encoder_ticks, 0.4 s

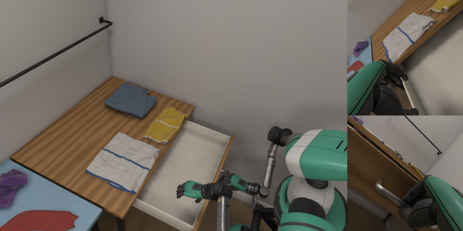R joints 43 55 -108 128 -57 -91 109, 353 -140 750, 65 -5 -76, 76 0 65, 0, tips 14 43 122, 20 53 125, 4 50 125, -13 56 122, -28 59 110. L joints 81 57 -74 131 45 -79 67, 477 115 938, 9 -1 -100, -99 13 -9, 58, tips 15 -10 124, 21 -83 125, 4 -83 125, -12 -84 122, -28 -86 109. Torso joints 219. Base. Camera 390 708 1952, 25 -70 -67, -91 -41 9
2537,2669,816,3504,1404,1007,3291,0,14,43,122,20,53,125,4,50,125,-13,56,122,-28,59,110,2969,2692,1208,3543,2557,1144,2808,58,15,-10,124,21,-83,125,4,-83,125,-12,-84,122,-28,-86,109,219,0,0,2048

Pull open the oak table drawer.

2520,2670,804,3523,1377,986,3283,0,20,71,107,19,33,116,5,41,120,-12,52,120,-27,57,109,2969,2696,1209,3548,2557,1143,2810,58,15,-10,124,21,-83,125,4,-83,124,-12,-84,122,-28,-86,109,219,0,0,2048
